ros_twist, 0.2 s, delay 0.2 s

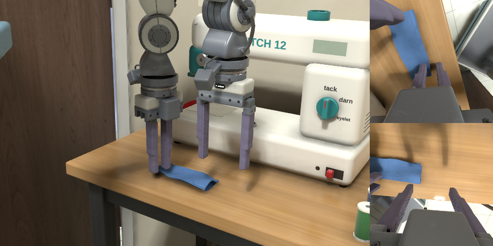R 717 80 834, 0 0 -100, 71 -70 0, 69. L 619 166 789, 0 0 -100, -86 -51 0, 18. Camera 515 -621 1148, 18 93 -33, 98 -19 1

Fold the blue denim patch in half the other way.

right_twist: {linear: {x: 0.000, y: 0.000, z: 0.000}, angular: {x: 0.00, y: 0.00, z: 0.00}}
right_gripper: {position: 0.069}
left_twist: {linear: {x: -0.008, y: 0.050, z: 0.028}, angular: {x: -0.33, y: 0.03, z: 0.54}}
left_gripper: {position: 0.018}
